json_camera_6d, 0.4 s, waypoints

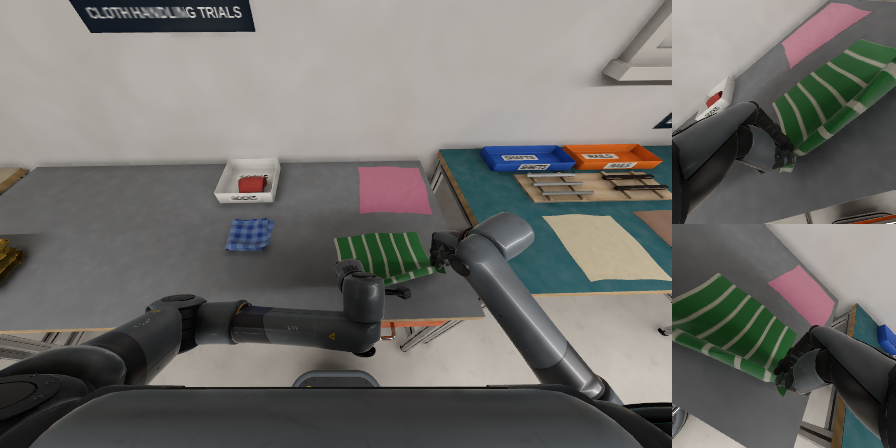R 270 105 599, 2 77 64, -7 -64 76, 0, tips 15 42 124, 24 51 125, 6 55 126, -13 47 121. L 47 169 615, 0 64 77, 19 75 -63, 0, tips 16 -38 124, 24 -52 125, 6 -52 125, -13 -48 121. Base. Head 0 52. Camera 1460, 0 -62 -79
{"right": {"position": [0.270, 0.105, 0.599], "rotation": [-0.997, 0.064, -0.042, -0.073, -0.641, 0.764], "gripper": 0.000, "thumb": [0.015, 0.042, 0.124], "index": [0.024, 0.051, 0.125], "middle": [0.006, 0.055, 0.126], "ring": [-0.013, 0.047, 0.121]}, "left": {"position": [0.047, 0.169, 0.615], "rotation": [0.982, -0.149, 0.119, 0.191, 0.751, -0.632], "gripper": 0.000, "thumb": [0.016, -0.038, 0.124], "index": [0.024, -0.052, 0.125], "middle": [0.006, -0.052, 0.125], "ring": [-0.013, -0.048, 0.121]}, "base": [0.000, 0.000, 0.000], "head": [-0.002, 0.908]}

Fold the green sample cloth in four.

{"right": {"position": [0.270, 0.105, 0.599], "rotation": [-0.997, 0.064, -0.041, -0.073, -0.641, 0.764], "gripper": 0.000, "thumb": [0.022, 0.079, 0.104], "index": [0.022, 0.028, 0.114], "middle": [0.006, 0.041, 0.119], "ring": [-0.012, 0.047, 0.121]}, "left": {"position": [0.032, 0.139, 0.590], "rotation": [0.991, -0.103, 0.085, 0.133, 0.702, -0.700], "gripper": 0.000, "thumb": [0.020, -0.060, 0.116], "index": [0.023, -0.038, 0.120], "middle": [0.006, -0.046, 0.122], "ring": [-0.012, -0.048, 0.121]}, "base": [0.000, 0.000, 0.000], "head": [0.000, 0.908]}
